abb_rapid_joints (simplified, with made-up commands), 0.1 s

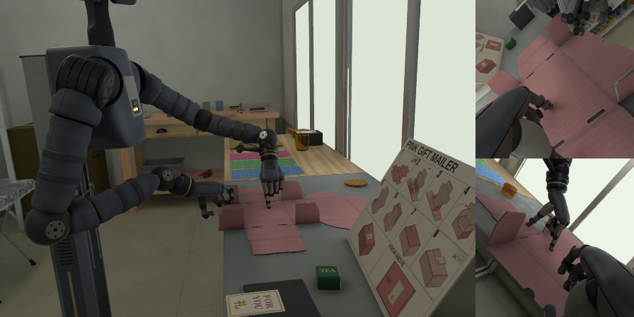R joints -21 16 -40 126 -28 -44 30, 350 -16 30, 37 15 -92, 85 34 40, 29, tips 16 16 107, 16 77 107, 6 43 74, -10 40 66, -22 39 60. L joints 50 35 -69 81 91 -60 -62, 506 99 14, 1 -1 -100, 5 100 -1, 65, tips 15 8 124, 15 -99 126, 6 -45 63, -10 -42 56, -22 -41 51. Torso joints 739. Base. Camera 380 -1100 442, 3 97 -22, 100 -4 -6
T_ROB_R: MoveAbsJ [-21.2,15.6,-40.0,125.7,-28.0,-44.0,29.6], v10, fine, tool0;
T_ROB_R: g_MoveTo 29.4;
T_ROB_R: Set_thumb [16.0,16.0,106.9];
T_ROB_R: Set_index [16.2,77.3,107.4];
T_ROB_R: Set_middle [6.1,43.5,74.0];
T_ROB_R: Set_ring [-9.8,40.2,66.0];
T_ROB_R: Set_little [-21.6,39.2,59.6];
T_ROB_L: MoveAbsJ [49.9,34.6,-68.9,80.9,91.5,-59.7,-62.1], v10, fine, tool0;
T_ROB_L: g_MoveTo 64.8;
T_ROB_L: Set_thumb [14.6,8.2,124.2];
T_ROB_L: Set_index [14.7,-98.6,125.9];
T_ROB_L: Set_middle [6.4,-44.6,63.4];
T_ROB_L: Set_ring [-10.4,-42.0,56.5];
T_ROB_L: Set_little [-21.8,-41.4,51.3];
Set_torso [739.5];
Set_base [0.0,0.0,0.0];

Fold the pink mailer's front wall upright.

T_ROB_R: MoveAbsJ [-20.8,15.5,-39.8,124.7,-27.7,-43.5,29.7], v40, fine, tool0;
T_ROB_R: g_MoveTo 29.3;
T_ROB_R: Set_thumb [16.0,15.7,106.7];
T_ROB_R: Set_index [16.1,77.8,107.2];
T_ROB_R: Set_middle [6.1,43.5,73.5];
T_ROB_R: Set_ring [-9.8,40.2,65.7];
T_ROB_R: Set_little [-21.6,38.6,59.1];
T_ROB_L: MoveAbsJ [49.3,34.0,-69.3,79.1,91.4,-59.5,-63.3], v80, fine, tool0;
T_ROB_L: g_MoveTo 49.8;
T_ROB_L: Set_thumb [14.9,-2.2,126.9];
T_ROB_L: Set_index [14.8,-90.8,127.8];
T_ROB_L: Set_middle [6.4,-44.1,63.8];
T_ROB_L: Set_ring [-10.1,-41.8,56.4];
T_ROB_L: Set_little [-21.4,-41.4,51.2];
Set_torso [738.6];
